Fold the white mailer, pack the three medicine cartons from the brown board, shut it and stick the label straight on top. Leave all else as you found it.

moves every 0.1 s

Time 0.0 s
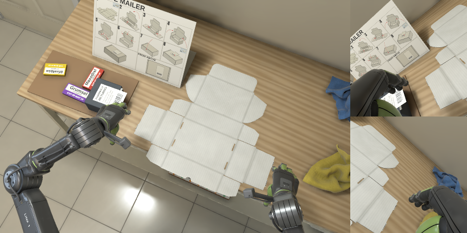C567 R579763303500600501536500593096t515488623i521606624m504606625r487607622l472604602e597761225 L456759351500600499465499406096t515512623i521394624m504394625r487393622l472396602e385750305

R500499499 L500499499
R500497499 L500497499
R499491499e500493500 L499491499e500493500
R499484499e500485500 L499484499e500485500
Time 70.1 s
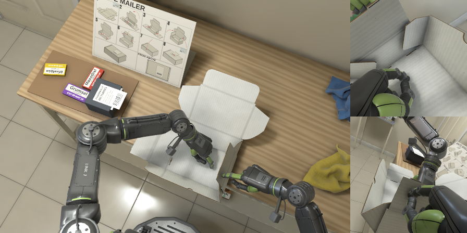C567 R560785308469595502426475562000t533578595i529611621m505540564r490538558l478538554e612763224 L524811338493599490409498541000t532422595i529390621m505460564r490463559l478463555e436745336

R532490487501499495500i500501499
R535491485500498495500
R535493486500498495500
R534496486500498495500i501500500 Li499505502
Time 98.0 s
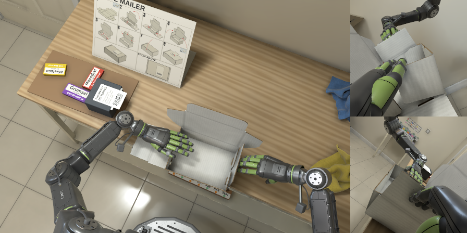C567 R572785317468594512412466532096t515487623i521606624m504607625r488607622l473601604e611762234 L497811342546584470418552522028t551395573i526357597m504347602r482355598l460376585e408773310

Lt506504504l500502503
Lt506504504l500503504
R497498500t500505501i500495501m500495500r500495500l500495503 Lt504504504l499504504
R488497502500499500500 Lt502503504l498501501
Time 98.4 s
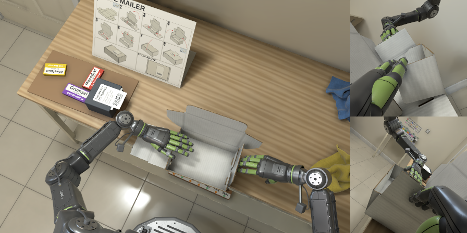C567 R572785317468594512412466533096t515489623i521604625m503606625r488606622l473600605e611762234 L497811342546584471418553523028t552395574i526357597m504347602r482355598l461378587e408773310

R480496504500498501500t500506501i500493501m501495500r500495500 Lt501503504
R479497505501498501500t500507500i500494500m501495500r500495500l500497501 Lt502503504l499501501
R481499505t500506500i500495500m500495500r500495500l500498501 Lt501502504
R483501505t500506500i500496500m500495500r500495500l500498501e497502507 Lt501502504
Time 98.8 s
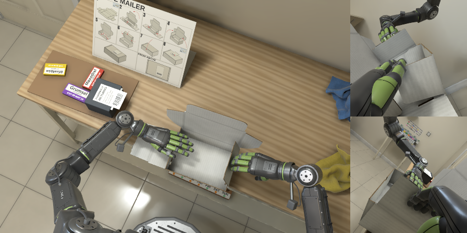C567 R564784319466593512412464530083t515498624i521595626m504596625r488598622l473595607e609764238 L497811342546584471418553523028t549394574i526357597m504347602r482355598l460378586e408773309

R484502505500500501500t500506500i500496500m500495500r500495500l500489502e497502506 Lt501502504l499501501
R485504505501500502500t500507500i500496500m500495500r500495500l500497501 Lt503503503
R486507504501500503500t500506500i500497499m500495500r500495500l500495501 Ll499501500
R488509503501500503500t500506500i500496499m500495500r500495500l500494500 Lt503503503
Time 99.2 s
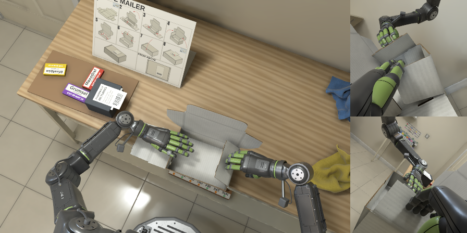C567 R558785321464593512412462530069t515504624i521587626m504589625r488593622l472589609e607766239 L497811342546584471418552523027t546394575i526357597m504347602r482355598l460377586e408773309

R489509503501500503500t500505500i500495500m500495500r500495500l500493500 Lt507504503l499500499
R489509503501500503500t500505500i500494500m500495500r500495500l500495500 Ll499500500
R489509503501500503500t500505500i500494500m500496501r500495500l500495500 Ll499500499
R491507502t500505500i500495500m500496501r500495500l500494500 Lt508504502
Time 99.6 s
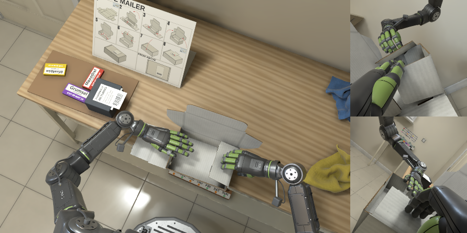C567 R553790323459590514415456529054t515511624i521580625m504579624r488586622l473580609e604770240 L497811342545584470418552522027t546394575i526357597m504347602r482355598l460378585e408773310

R493506501500500499500t500505500i500495500m500496501r500495500l500495500
R494506501499500498500t500504500i500495500m500496501r500495500l500495500 Lt508504502l500498498
R495506501499500497500t500504500i500496500m500496500r500495500l500495500 Ll500498498
R497506501498500494500t500504500i500496500m500496500r500495500l500495500 Lt505502502l500498499
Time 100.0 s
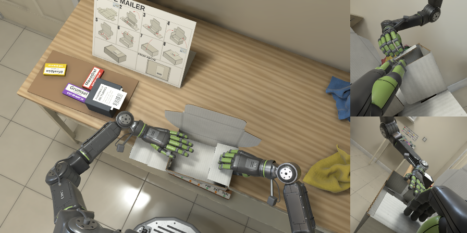C567 R551792324461591514414458530043t515516624i521574625m504574625r488579622l472573609e603771241 L497812342545584470418552522028t549395575i526357597m504347602r482355598l460376582e408773309

R498505500497500491500t500499500i500496500m500496500r500495500l500495500
R498505500497500490500i500496500m500501501r500495500l500495500 Lt503502502l500501502
R498506500496500489500i500496500r500495500l500495500 Lt503502501l500504505
R499506500495500487500i500499500r499495500l500495500
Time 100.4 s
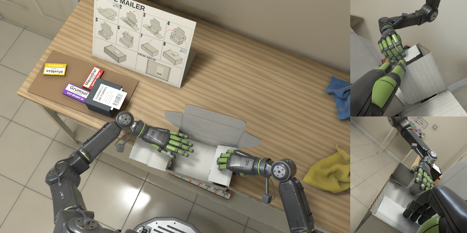C567 R550795324474596509409472531042t515515624i521570625m504574625r488573622l472567609e603768244 L497812342545584471418552523028t549395575i526357597m504347602r482355598l460374582e408773309

R500507499495500486500t500509500i500498500m500498500r499494500l500502500 Ll500505506
R500508499495500485500t500509499r500495500 Lt503501501l500504505
R501509499496499486500 Ll500504505
R501510498496497488500t500506499i500496499m500496499l500499500 Lt502501500
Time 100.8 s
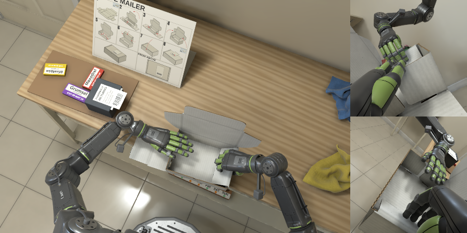C567 R551798324494600502405494532034t515522624i521569625m504572625r488567622l472569609e603765250 L497811342546584471418552523028t548395575i526357597m504347602r482355598l460377585e408773309

R502511498497496490500i500495499r500499500l500497500 Lt503501500
R503512498498496493500 Lt503501500
R503512497499496496500t500503500i500496500m500498500r500499500
R503510496499496498500t500504500m500498500l500499500
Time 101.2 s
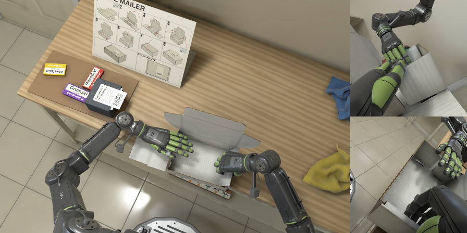C567 R552803323504600499404505527027t515525623i521566624m504569624r488566622l472566609e602765253 L497811342546584472418552524027t548394574i526357597m504347602r482355598l461378586e408773309

R503507497500497499500t500504500i500496500m500498500r500499500l500498500
R503505498500498499500t500505499i500495499m500497500r500499500l500497500 Ll499502502
R505504497t500506499i500493499m500497500
R506503497t500506499i500492499m500497500r500499500 Ll498502502
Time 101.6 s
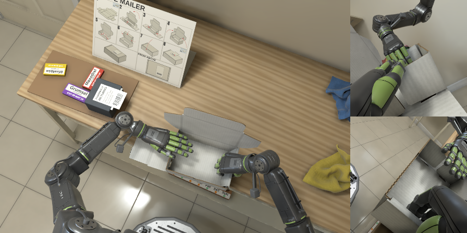C567 R552805323506600499403506523022t515529623i521566625m504566625r488565622l472563609e602765253 L497812342546584472418552524027t548394574i526357597m504347602r482355598l461378586e408773309

R506503496500500501500t501506498i500491498r500498500
R507504496501500508500t501506498i500489497m500496499
R507504496503500514500t501507498m500495499r500498499 Ll499502502
R507503496504500517500t501508498i500489497r500498499 Lt502501500
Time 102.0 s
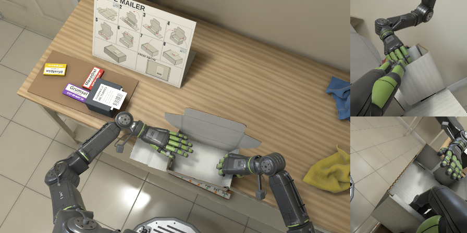C567 R553805322494600502403494522020t516531623i521566625m504565625r488564622l472563609e603767249 L497812342546584472418552524027t548394574i526357597m504347602r482355598l460378586e408774309

R506503497503500516500t501509498i499488497
R504502498502500509500t501509498m500495498 Ll499501501
Rt501510497i499487496 Lt503501501
Rt501512497i500485496m501493498l501497500
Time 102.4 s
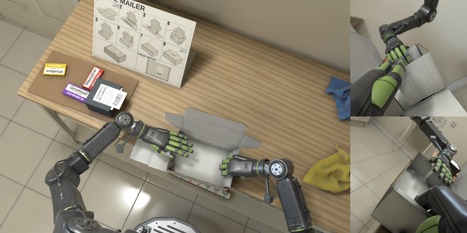C567 R554806322480598505405479522018t516533622i520565625m504565625r488563621l472563609e602769245 L497812342546584472418552524027t548394573i526357597m504347602r482355598l460378585e408774309

R502501499499500498500t501513496i500484495r500498500
R500501499498500492500t501514496m501493498 Lt502501501
R498501499497500485500t501515495i499484495m500493497r500498500l500499500
R498501499496500482500
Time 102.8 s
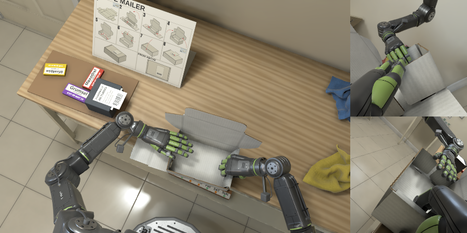C567 R554806322491600502403491522015t516533623i521563625m504562624r488562621l473560609e603767248 L497812342546584472418552524027t549394574i526357597m504347602r482355598l460377585e408774309

R499501500496500484500t501518494r500498499e501489516 Lt501501502
R501501500497500490500t501520492i500485495r500498499
Rt502522492 Ll499501501
Rt502523491i500485495 Lt502502502
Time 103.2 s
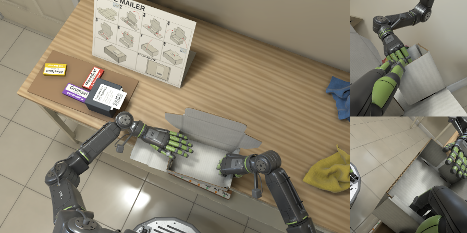C567 R553806322506600498403506522013t516533623i521561624m504560623r488559620l473560609e603764253 L497812342546584472418552524027t549394574i526357597m504347602r482355598l460377585e408774309

hold
Rt502526489i499483494m500494499r500499500l500497500
hold
Rt502525489i499485495m500495499l500497500 Ll499501502
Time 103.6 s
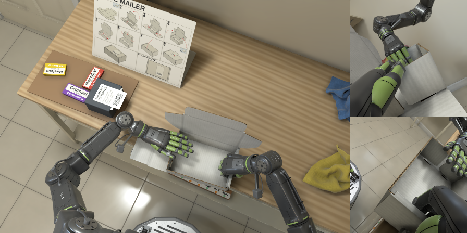C567 R554806322506600498403506522005t516537622i521557624m504556623r488559620l472558609e603764252 L497812342546584471418552523027t549394574i526357597m504347602r482355598l460377585e408774309

R499499499502500504500t502526489i498483494m500494499r500499500l500498500
R501500499503500512500t503527487i498482493m500494498l500498500 Lt502501501
R502500499504500517500t503529486i499481492m501493498r500498500l500497500 Ll499502502
R502500499504500518500t504531485i500479492m501492497 Ll499503503
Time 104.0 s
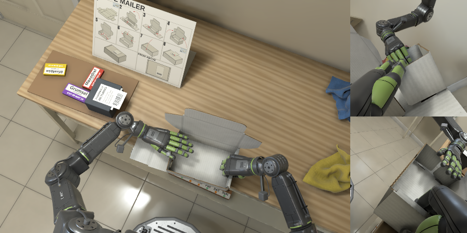C567 R554806322491600502403491522004t515538622i522557625m504556624r488557620l472555609e603766248 L497811342546584472418552524028t549395575i526357597m504347602r482355598l460375583e408774309

R501501499503500513500t504531484i497478490m501491496r500498500 Ll499503504
R500501499502500506500t501532483i492477489r500498500l501498499
Ll498503503
Rt501531484r501498499l503496499 Ll498502502
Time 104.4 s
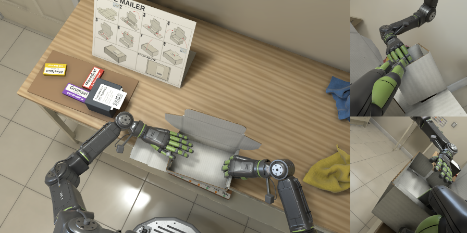C567 R555806321480598505405479521003t517539622i522557626m505556624r487556620l471555609e603768245 L497811342546584472418552524028t549395575i526357597m504347602r482355598l460377585e408774309

R498500501499500496500 Ll499501501
R497500501497501488500 Lt502501500l499501501
R496500501496501483500 Ll499501501
R496501502496500483500 Ll499501501
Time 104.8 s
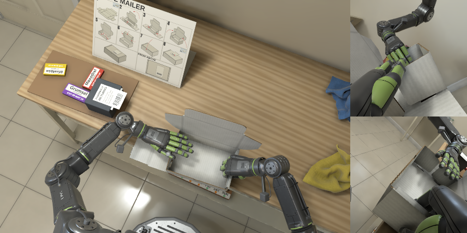C567 R554806321491600502403491522003t517538622i521557626m505556624r488555620l472553609e603766249 L497811342546584472418552524027t549394574i526357597m504347602r482355598l460376585e408774309

R497501502497500487500 Lt501501501l499502501
R499500501
Ll499503503
Lt503502502l500503503
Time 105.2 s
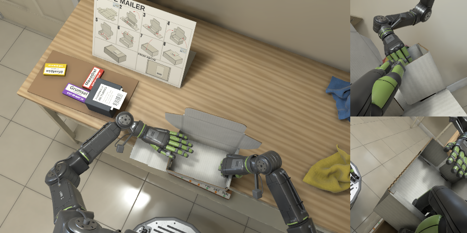C567 R554806322506600498403506522003t517537623i521556625m505555624r488555620l474551609e603764252 L497812342545584471418552523027t548394573i526357597m504347602r482355598l460378585e408774309

Rt501533483l500501500 Lt502501502
Lt503502502l500503503
Rt501532484i498478490 Lt502501502
Rt500516494i499489496m500496499 Lt502502502l499502502
R500501500t500499500i499500500m500501500
Rt500498500i499502500m500502500r500503500l500502500
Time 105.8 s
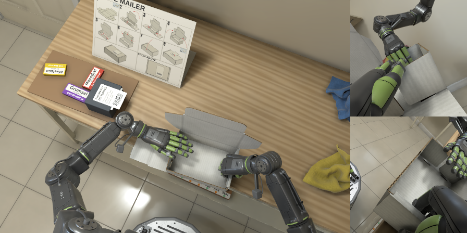C567 R554806322506600498403506522006t517535623i521557626m505556624r488554619l474552609e603764252 L497812342546584471418552523027t549394574i526357597m504347602r482355598l460380587e408774309

Rt500496500i500505500m500505500r500505500l500504500 Lt502502502
R502488501501503503500t499493500i500509499m500509500r500508501l500513500 Ll500501502
R504466503503507508500t499492501i500509500m500510501r499507502l499512500 Lt501501502
R508454501503507508500t499496501i500505500m500505501r499506502l499510500 Lt501501502
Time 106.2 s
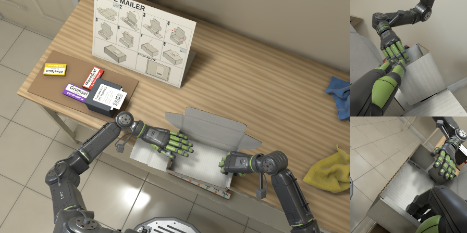C567 R555797323499600501404498528023t516528624i521566625m505566625r488563621l473564609e605763251 L497811342546584472418552524028t549395575i526357597m504347602r482355598l461378586e408774309

R512454497501503504500i500501500 Ll499500501
R510467496500501502500i500499500 Lt502501502l499500500
R505486498i500499500r500501500l500501500
Ri500499500 Lt502501501l499504504
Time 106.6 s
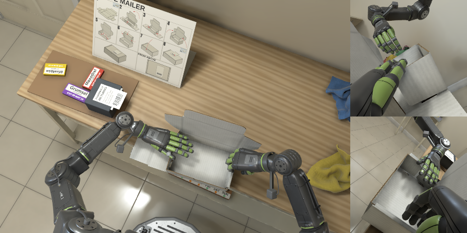C567 R558786321496600501405496530023t515528624i521566625m505565625r488565622l473567609e608758249 L497811342546584472418553524028t550395576i526357597m504347602r482355598l461377585e408774309

Lt499500500l499502501
R499499500 Lt502501500l498501500
Lt502501500
R500501500 Lt504502500
